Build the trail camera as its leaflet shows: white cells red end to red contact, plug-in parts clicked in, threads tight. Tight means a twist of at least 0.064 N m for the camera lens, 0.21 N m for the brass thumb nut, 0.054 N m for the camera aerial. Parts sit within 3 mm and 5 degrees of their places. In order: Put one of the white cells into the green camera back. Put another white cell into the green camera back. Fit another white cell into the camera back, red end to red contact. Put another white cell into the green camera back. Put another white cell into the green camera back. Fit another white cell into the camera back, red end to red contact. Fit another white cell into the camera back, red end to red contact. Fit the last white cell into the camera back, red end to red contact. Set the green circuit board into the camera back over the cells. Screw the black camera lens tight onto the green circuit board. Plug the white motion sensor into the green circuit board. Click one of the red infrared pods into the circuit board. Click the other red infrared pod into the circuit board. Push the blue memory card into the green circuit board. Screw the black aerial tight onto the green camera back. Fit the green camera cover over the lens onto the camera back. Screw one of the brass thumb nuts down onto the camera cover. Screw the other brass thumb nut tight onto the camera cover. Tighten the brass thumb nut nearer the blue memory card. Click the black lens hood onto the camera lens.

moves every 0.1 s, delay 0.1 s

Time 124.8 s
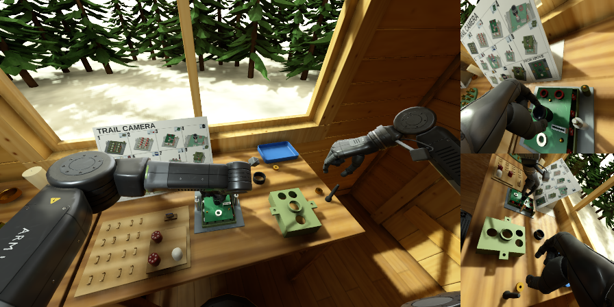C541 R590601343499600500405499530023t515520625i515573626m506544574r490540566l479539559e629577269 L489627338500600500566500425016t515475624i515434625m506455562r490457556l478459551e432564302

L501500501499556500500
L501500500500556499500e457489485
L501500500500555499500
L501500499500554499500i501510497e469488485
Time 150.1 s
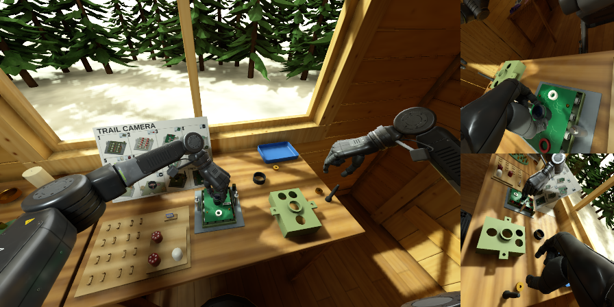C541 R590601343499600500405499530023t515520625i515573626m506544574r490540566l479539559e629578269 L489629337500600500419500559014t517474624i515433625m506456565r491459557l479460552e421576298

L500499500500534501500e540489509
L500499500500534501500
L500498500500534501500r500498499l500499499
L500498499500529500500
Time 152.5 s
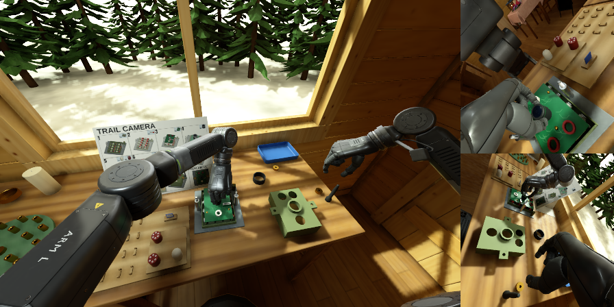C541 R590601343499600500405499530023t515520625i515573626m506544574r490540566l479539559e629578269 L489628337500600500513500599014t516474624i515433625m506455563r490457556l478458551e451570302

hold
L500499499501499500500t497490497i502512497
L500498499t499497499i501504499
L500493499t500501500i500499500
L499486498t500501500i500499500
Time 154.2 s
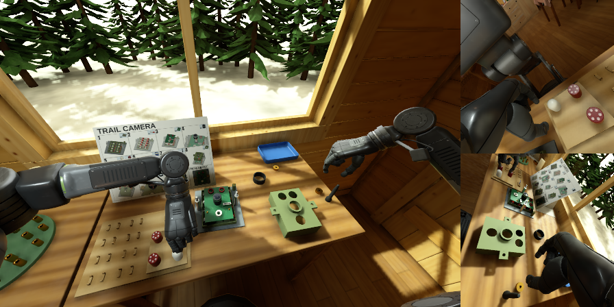C541 R590601344499600500405499530023t515520625i515573626m506544574r490540566l479539559e629578269 L464624298499600501480499598025t515481624i515425626m506457574r490459564l478460558e397564288

L496514493
L498506497r500501501l500501501
hold
hold
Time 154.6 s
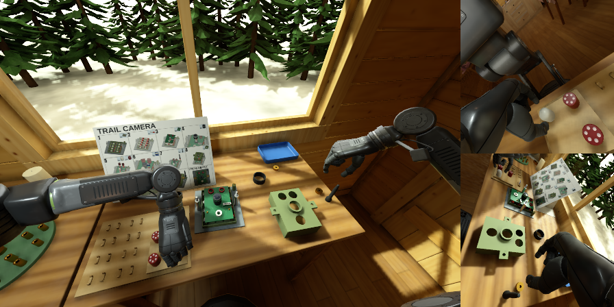C541 R590601344499600500405499530023t515520625i515573626m506544574r490540566l479539559e629578269 L462630294499600500476500597025t515481624i515425626m506457574r490459565l479461559e393568285

hold
Lt500501501i500497501m500500502
Lt499509502i501488502m499499515
Lt499520501i504479501m498482538
Lt500526498i507476498m499451546
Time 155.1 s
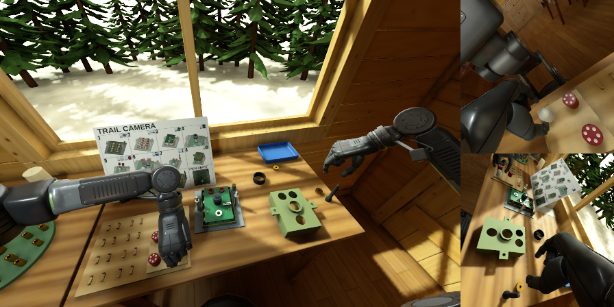C541 R590601344499600500405499530023t515520625i515573626m506544574r490540566l479539559e629578269 L462630294499600500476500597031t515484625i515420627m506457579r490460566l478461560e393568285

Lt501521497i506482497m499441532
Li505491497m502461510
Li502497499m502481500
hold
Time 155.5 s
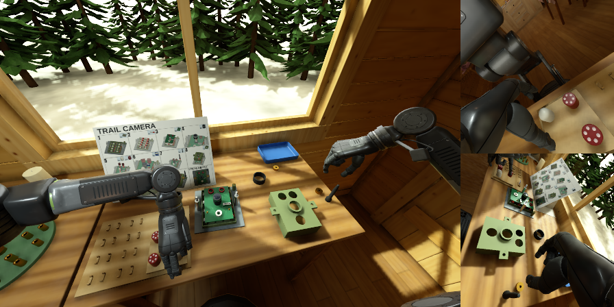C541 R590601344499600500405499530023t515520625i515573626m506544574r490540566l479539559e629578269 L462630294499600500476500597096t515511623i523397625m505401626r490460566l478461560e393568285

hold
hold
hold
L499500500t500491502i500504501m500504500
L500501500t500485502i500510501m500510500
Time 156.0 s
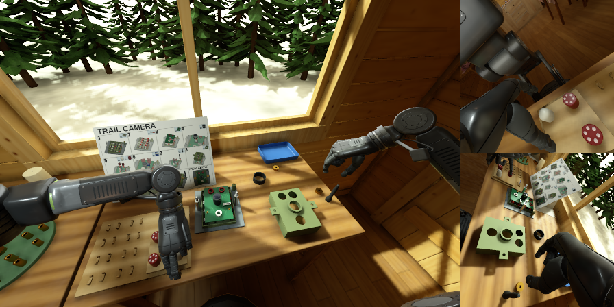C541 R590601344499600500405499530023t515520625i515573626m506544574r490540566l479539559e629578269 L462630294499600500476500597096t515512623i523396625m506394625r490460566l478461560e393568285

L500502499500500499500t499485501i500510500m500512500
L499502499t499490500i500507499m500512500
L499503499t500491499i501507499m500512500
L499504499t500490500i501510500m500512500
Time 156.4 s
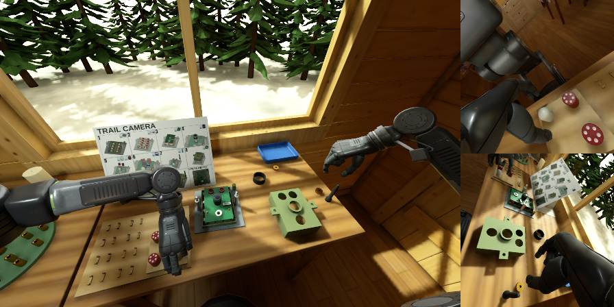C541 R590601344499600500405499530023t515520625i515573626m506544574r490540566l479539559e629578269 L462631294500600500476500597071t515495625i523409626m506409625r490460566l478461560e393568285

L500505499t500488500i500511500m500512500
L500506500t500490500i500511500m500511500
L499507500t500500499i500501500m500501500
L499507500t501494499i500503499m500504499r500500498l501499499
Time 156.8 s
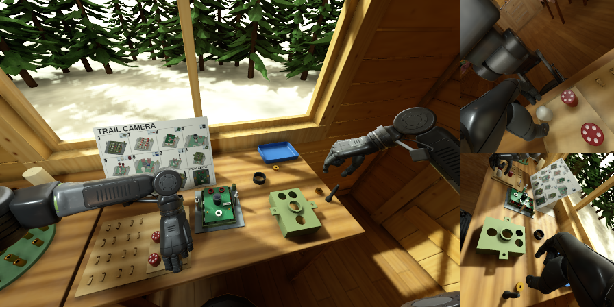C541 R590601344499600500405499530023t515520625i515573626m506544574r490540566l479539559e629578269 L462633294500600500476500597046t515483625i524421626m506422625r490460566l478461560e394570285

L499507499t500498500i500504500m500503500r500499500l501500500
L499507499t500498500i500503500m500503500
L499505499t500492499i499506500m500505499r500500498l500500498
Lt500499500i500501500m500501500r500501500l499500500
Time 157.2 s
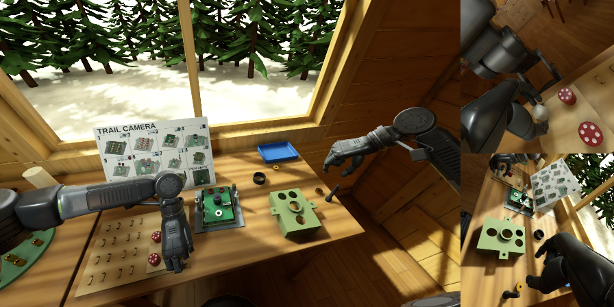C541 R590601344499600500405499530023t515520625i515573626m506544574r490540566l479539559e629578269 L462637294500600500476500597039t515480624i524425625m506426625r490459566l479461560e394572285

Lt500502500i500501500r500500501l500500501
Lm500498501
Lt500499500i500503500m500502500
Lt500496500i500505500m500505500
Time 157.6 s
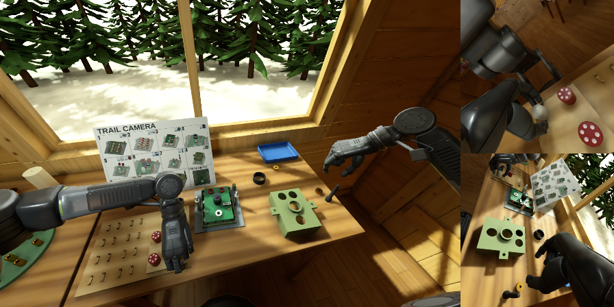C541 R590601344499600500405499530023t515520625i515573626m506544574r490540566l479539559e629578269 L462637294500600500476500597038t515480624i524427625m506427625r490460566l479461560e394572285

L500499499500499500500i500505500m500505500
Lt500497500i500505500m500505500
Lt500497500i500505500m500505500
Li500505500m500505500
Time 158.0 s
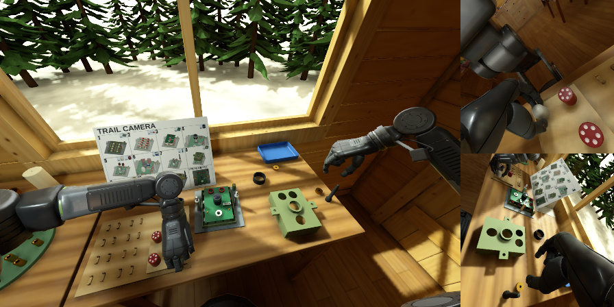C541 R590601344499600500405499530023t515520625i515573626m506544574r490540566l479539559e629578269 L462637294500600500476500597027t515475624i524433625m506433625r490460566l479461560e394572285

L499499500500501499500t500497500i500505500m500505500
Lt500502500i500500499m500505500
L499500499500500500500t500499500i500502500m500501500
L499500499t501487497i499506498m500504497r500500498l500500498
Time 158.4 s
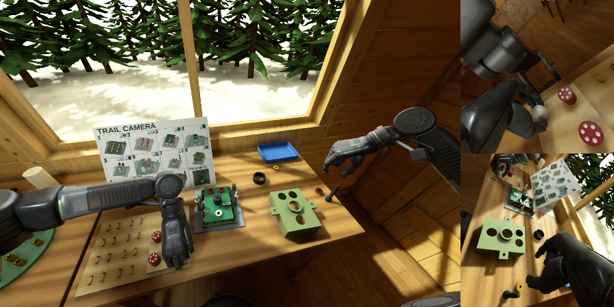C541 R590601344499600500405499530023t515520625i515573626m506544574r490540566l479539559e629578269 L462637294501600500476500597024t515476624i524436625m506438626r490460566l479461560e394572285

Lt502477494i498511497m500508496r500500497
Lt501481495i499509497m500507497l501500497
Lt501480494i498511497m499508497r500500497
L499498499t502479493i498511496m499509496r500500497l501499497
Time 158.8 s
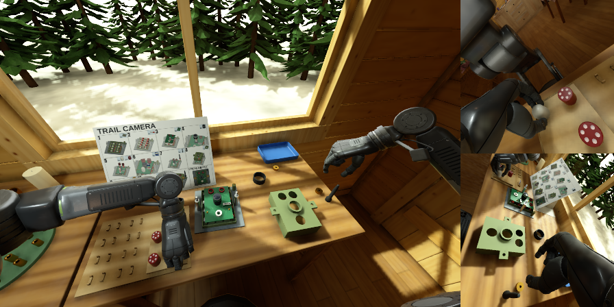C541 R590601344499600500405499530023t515520625i515573626m506544574r490540566l479539559e629578269 L462637294500600500476500597020t515473624i524437625m507438625r490460564l479461558e394572285

L499493500i498512496r500500497
L500487501500499500500r500500497l500500498
L506479507500494500500t502480494r500500497l500500498e502487504
L514474515500488500500
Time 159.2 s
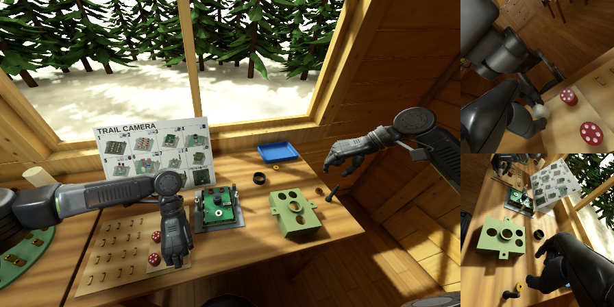C541 R590601344499600500405499530023t515520625i515573626m506544574r490540566l479539559e629578269 L462633294500600500475500597020t515473624i524437625m506438625r491460560l479460554e394571285

L525476528501482500500r499499498l500499498
L534481538500476500500
L538486543500472500500t502478493i498513496m500510496e526494518
L538490543500472500500t502475492i498514495m500511495r500499499l500499499
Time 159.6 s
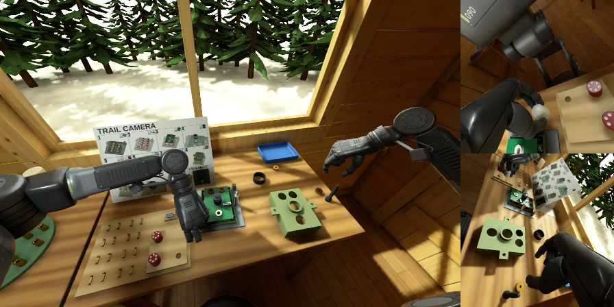C541 R590601344499600500405499530023t515520625i515573626m506544574r490540566l479539559e629578269 L474624307500600500448500585020t515473624i524437625m506438625r490459557l479459552e399567289

L536495540501475500500t503473490i497516494m500512494
L531499535501480499500r500499499
L521507523501486499500m499512495r500499499
L511513513501491500500
